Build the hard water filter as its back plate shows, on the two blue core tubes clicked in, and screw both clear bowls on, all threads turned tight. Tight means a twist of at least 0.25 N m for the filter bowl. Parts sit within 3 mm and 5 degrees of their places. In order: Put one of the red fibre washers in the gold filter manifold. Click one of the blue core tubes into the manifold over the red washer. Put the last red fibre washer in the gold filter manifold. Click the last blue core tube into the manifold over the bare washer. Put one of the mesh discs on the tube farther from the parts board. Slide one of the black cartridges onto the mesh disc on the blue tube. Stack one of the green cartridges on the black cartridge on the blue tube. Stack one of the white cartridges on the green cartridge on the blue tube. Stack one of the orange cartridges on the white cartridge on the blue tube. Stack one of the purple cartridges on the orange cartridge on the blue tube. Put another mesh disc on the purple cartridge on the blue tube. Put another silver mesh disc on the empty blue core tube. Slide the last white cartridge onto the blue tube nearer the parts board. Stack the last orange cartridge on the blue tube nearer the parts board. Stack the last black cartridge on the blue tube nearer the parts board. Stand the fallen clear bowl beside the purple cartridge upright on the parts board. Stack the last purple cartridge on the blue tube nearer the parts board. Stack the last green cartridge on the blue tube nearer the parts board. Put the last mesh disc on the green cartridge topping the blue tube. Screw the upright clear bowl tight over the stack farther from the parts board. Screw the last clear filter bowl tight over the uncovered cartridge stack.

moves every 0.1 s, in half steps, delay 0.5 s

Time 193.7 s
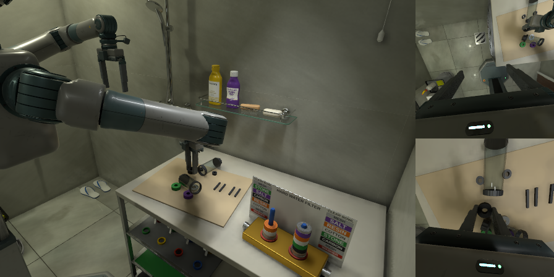C524 R484652500500600500565500424040e506563418 L397560521500600500582500443128e322508558

R549458371497496500500
R554460374499496501500
R561462376500496500500e498458377
R567462379500496500500
R572464383500494500500
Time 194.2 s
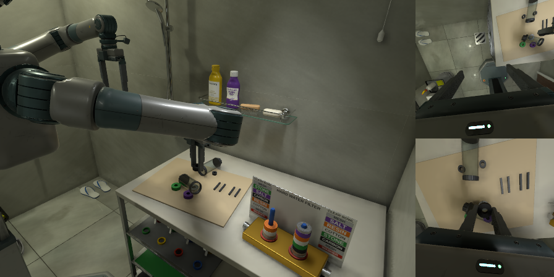C524 R493638477500600501567501426040e512554392 L397559521500600500582500443128e322508558

R578464386
R583466392497496500500
R589468395497496500500
R595472400497496500500
R599474401499496499500
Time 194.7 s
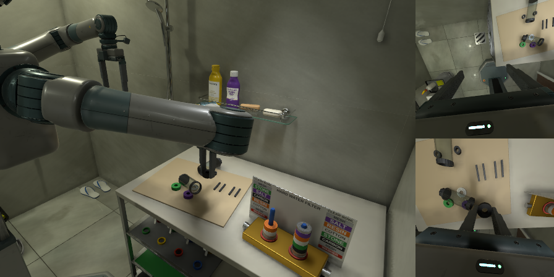C524 R504631454500600501569500428040e513548370 L397559521500600500582500443128e322508558

R603474406500496500500
R606474409500496500500
R606476411499496499500
R606480414500496497500
R597496419500496497500
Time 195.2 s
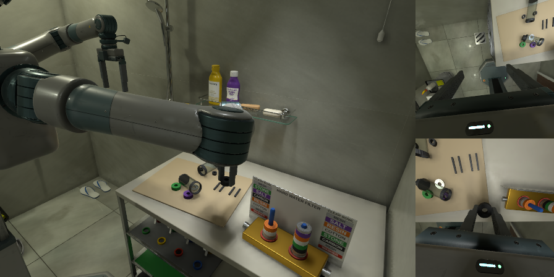C524 R524624430500600500572500430040e507540347 L397559521500600500582500443128e322508558

R583514431
R557532452499498499500
R531538472499498499500
R512530489
hold
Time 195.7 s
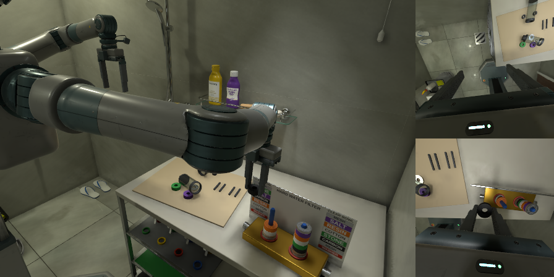C524 R547620412499600500574501432040e504538339 L397559521500600500582500443128e322508558

hold
hold
hold
hold
hold
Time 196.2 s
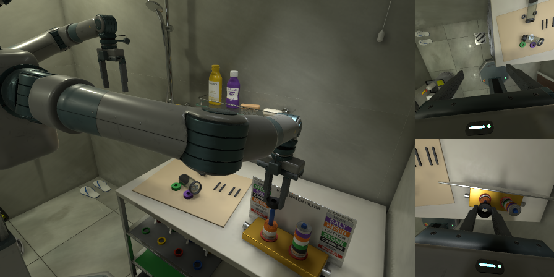C524 R556626404499600500575501433040e504539339 L397559521500600500582500443128e322508558

R494496500
hold
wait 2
R497508500
R497522500
R497538500
